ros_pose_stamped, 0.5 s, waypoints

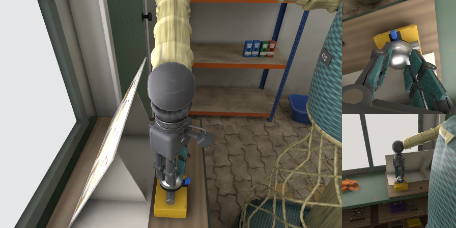R 548 268 137, 1 0 -100, 42 91 0, 31. Camera 482 617 580, 15 -78 -61, -98 -19 0
pose: {position: {x: 0.5484, y: 0.2681, z: 0.1370}, orientation: {x: 0.215, y: 0.977, z: -0.001, w: 0.003}}
gripper: {position: 0.0305}

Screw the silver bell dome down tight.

pose: {position: {x: 0.5472, y: 0.2674, z: 0.1309}, orientation: {x: 0.666, y: 0.746, z: -0.001, w: 0.004}}
gripper: {position: 0.0303}
